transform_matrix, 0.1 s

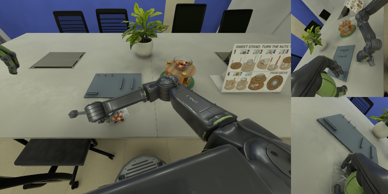R 429 108 -3, -1 0 -100, 99 -13 -1, 27, tips 16 18 106, 16 77 107, 6 43 74, -10 40 66, -22 39 59. L 424 313 339, 0 0 -100, -48 88 0, 29, tips 15 -25 125, 24 -68 125, 7 -69 125, -10 -40 66, -21 -39 59. Base. Head -16 50. Camera 95 -18 506, 61 -17 -77, -27 -96 0
right matrix: 0.134 0.991 -0.007 0.429 0.991 -0.134 0.003 0.108 0.002 -0.008 -1.000 -0.003; gripper: 0.027; thumb: 0.016 0.018 0.106; index: 0.016 0.077 0.107; middle: 0.006 0.043 0.074; ring: -0.010 0.040 0.066; little: -0.022 0.039 0.059
left matrix: -0.877 -0.480 0.002 0.424 -0.480 0.877 0.002 0.313 -0.003 0.001 -1.000 0.339; gripper: 0.029; thumb: 0.015 -0.025 0.125; index: 0.024 -0.068 0.125; middle: 0.007 -0.069 0.125; ring: -0.010 -0.040 0.066; little: -0.021 -0.039 0.059
base: 0.000 0.000 0.000
head: -0.272 0.879

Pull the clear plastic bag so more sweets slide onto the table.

right matrix: 0.133 0.991 -0.009 0.429 0.991 -0.133 0.003 0.109 0.002 -0.010 -1.000 -0.004; thumb: 0.016 0.017 0.106; index: 0.016 0.077 0.108; ring: -0.010 0.041 0.065; little: -0.021 0.039 0.059
left matrix: -0.877 -0.480 0.000 0.425 -0.480 0.877 0.003 0.314 -0.001 0.003 -1.000 0.339; ring: -0.010 -0.040 0.065; little: -0.021 -0.039 0.058
